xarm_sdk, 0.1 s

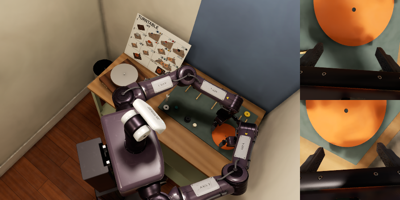R 614 -52 60, 2 6 -100, 94 -34 0, 110. L 614 92 60, 2 -6 -100, -94 -33 0, 110. Base. Camera -15 -230 1293, 20 43 -88, 95 -32 6
right.set_servo_cartesian([613.7, -52.3, 59.8, -179.9, -3.4, 70.0])
right.set_gripper_position(850)
left.set_servo_cartesian([613.8, 91.6, 60.3, 179.7, -3.8, -70.7])
left.set_gripper_position(850)
base.move(0.0, 0.0, 0.0)

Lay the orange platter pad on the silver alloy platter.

right.set_servo_cartesian([612.4, -52.7, 44.1, -180.3, -2.8, 70.0])
left.set_servo_cartesian([612.5, 91.3, 44.6, 179.9, -2.9, -70.2])
base.move(-0.1, 0.0, 0.0)
